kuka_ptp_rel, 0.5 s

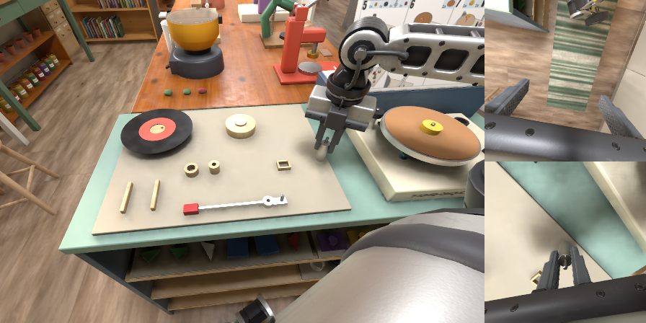R joints 61 93 -64 125 -91 87 89, 310 -383 54, 0 0 -100, -84 -55 0, 18. L joints 132 85 -101 124 112 -113 104, 291 349 211, 0 -1 -100, -87 50 0, 110. Torso joints 319. Base. Head -32 48. Camera 107 -42 390, 57 -35 -74, -53 -85 0

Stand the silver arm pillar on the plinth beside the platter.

R: PTP_REL {A1 4.93, A2 4.83, A3 7.31, A4 -4.90, A5 8.22, A6 9.83, A7 2.55}
R: GRIP(0.2)
